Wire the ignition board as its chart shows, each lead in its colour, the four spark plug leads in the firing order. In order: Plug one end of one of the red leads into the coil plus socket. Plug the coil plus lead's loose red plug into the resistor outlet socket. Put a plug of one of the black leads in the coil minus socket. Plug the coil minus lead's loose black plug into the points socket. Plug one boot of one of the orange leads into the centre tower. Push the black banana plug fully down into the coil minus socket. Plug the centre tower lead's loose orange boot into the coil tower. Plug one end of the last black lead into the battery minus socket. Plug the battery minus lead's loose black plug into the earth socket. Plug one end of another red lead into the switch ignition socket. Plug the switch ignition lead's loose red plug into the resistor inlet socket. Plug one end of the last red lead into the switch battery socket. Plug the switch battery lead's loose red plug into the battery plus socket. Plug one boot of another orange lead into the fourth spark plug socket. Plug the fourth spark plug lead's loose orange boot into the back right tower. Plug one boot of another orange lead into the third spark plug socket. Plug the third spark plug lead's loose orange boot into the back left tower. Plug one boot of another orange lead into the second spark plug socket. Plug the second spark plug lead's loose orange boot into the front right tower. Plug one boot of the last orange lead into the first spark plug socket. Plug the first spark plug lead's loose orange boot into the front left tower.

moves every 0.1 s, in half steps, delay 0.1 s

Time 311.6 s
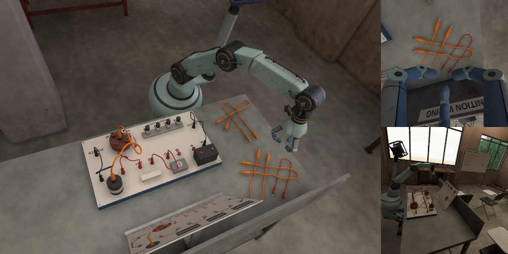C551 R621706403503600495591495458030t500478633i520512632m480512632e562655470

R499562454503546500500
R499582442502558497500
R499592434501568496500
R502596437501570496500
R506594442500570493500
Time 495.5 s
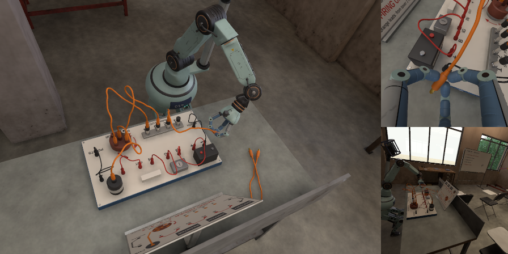C551 R553728429443572460467525591013t500483632i512508631m491507630e538639509

R466404475479550464500m505491494
R460408473479552464500
R459410472481554466500
R456414469482556467500
R453420470484554465500
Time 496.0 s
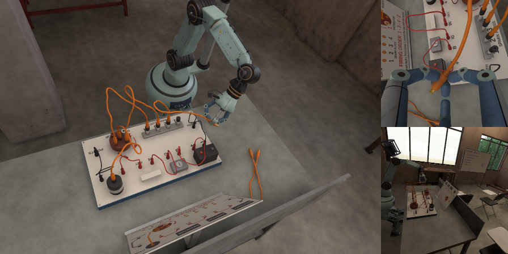C551 R544702423453583470524545586013t500483632i512508631m491507630e529634515

R447428470484554465500
R442436471484556465500t500513493i490489490m506490493
R437448470486556465500t500512493i492489491m505491494
R433456472488554463500t500512494i492490492m504491495
R429458472488554463500
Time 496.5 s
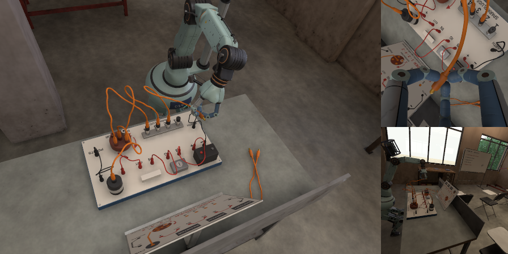C551 R530683415470593478577537552013t500483632i512508631m491507630e525634512

R426460472488554463500
R424462471489554462500
R419464474489554462500
R414472478492554461500
R410480483493552460500
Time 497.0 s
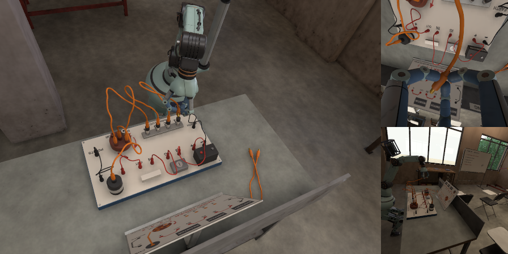C551 R510673407494597477600506501013t500483632i512508631m491507631e517637505

R405488486494552458500
R402494491495552456500
R399498494498550456500
R399500494498548456500
R396504499498546453500
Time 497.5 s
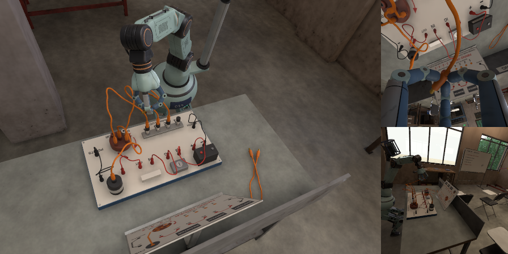C551 R485669404520593469583467454013t500483632i512508631m491507631e503641498

R392508504498544449500t500512493i493489492m503491495
R389516512500540447500
R385522516499536444500t500513493i492489491m504490495
R386530522500532443500t500512493m503491495
R390538527502530444500i493489491
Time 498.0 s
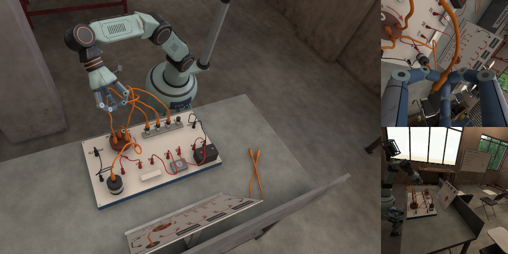C551 R455671405547576455534437430013t500483632i512508631m491507631e481649495

R399552532505526444500t500513492i491488490m504490493
R412564534509524444500t500512493i492488491m503490495
R429580534515524444500t500511494i493489492
R452590534519522444500m502490495
R482596534522522447500
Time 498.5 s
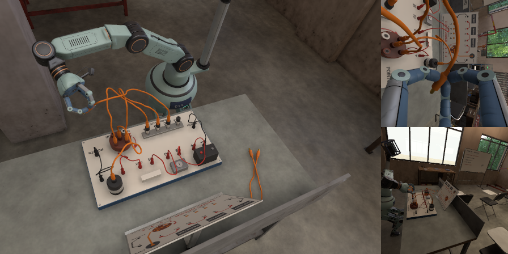C551 R430686413568548445479440423013t500483632i512507631m491507631e458662497

R507600530526522449500
R535592524526518455500t500512493i492488491m503490495
R552584517526512462500t500514492i491487489m504489493
R557574508523506470500i489487488m506488492
R553562500517504478500i488486487m507488491
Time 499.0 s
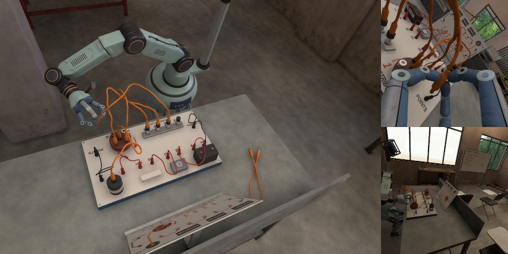C551 R434711420575528440445476420013t500483632i512507631m491507631e458663497

R544548495512500487500t500513493i490487489m505489493
R532534494508498493500t500510495i493489492m502490496
R519524494505498496500
R509516494t500511494
Rt500512493m502490495
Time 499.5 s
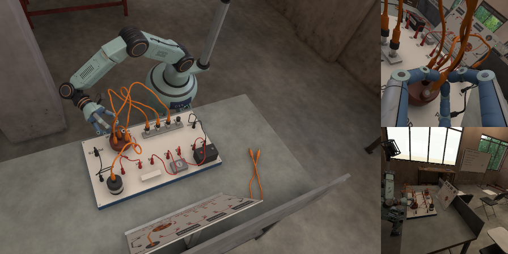C551 R444723419578524442442492419013t500483632i512507631m490507631e460664493

hold
hold
hold
hold
R500502503497500500500
R499506504
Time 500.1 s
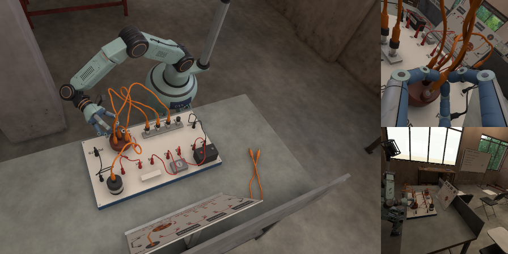C551 R445724419578524442442492419013t500483632i512507631m490507631e460664493

R499508504497500500500
R500508503
R501510498
R502510497
R502508497
